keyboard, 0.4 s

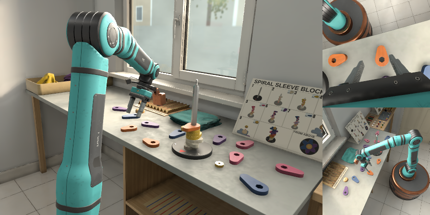R -123 376 1176, -31 90 -30, -68 1 73, 73. Base. Camera 467, 1 28 96, 100 -3 0

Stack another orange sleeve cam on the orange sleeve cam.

> a2 f19 w2 e2
